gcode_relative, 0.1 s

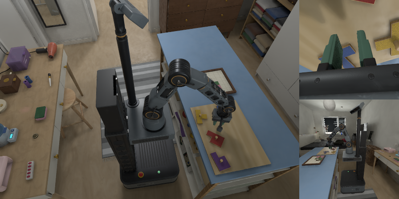R 439 -110 66, -1 0 -100, -95 31 1, 28. Base. Camera -7 -612 1070, 5 59 -81, 99 -13 -3

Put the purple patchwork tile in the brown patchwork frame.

G91 G1 X-7.5 Y-27.3 Z-0.4
